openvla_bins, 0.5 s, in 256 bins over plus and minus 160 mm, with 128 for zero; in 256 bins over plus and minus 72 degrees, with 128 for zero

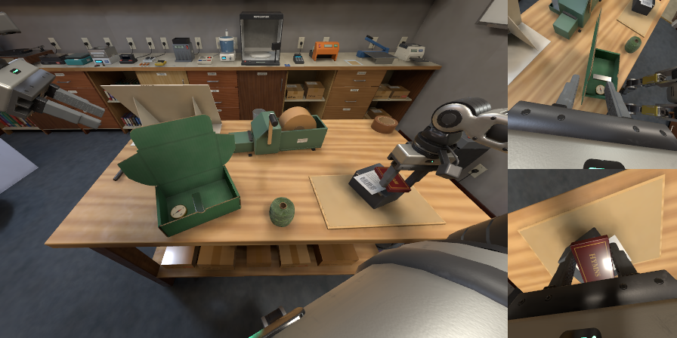R 407 39 484, 1 70 72, -100 -3 4, 57. L -341 -113 362, 63 30 72, 41 66 -63, 44. Base. Head -24 46. Camera 511, 0 -70 -72

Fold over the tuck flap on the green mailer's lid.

19 126 130 128 119 120 117 162 143 165 133 120 133 95 128 128 128 128 128
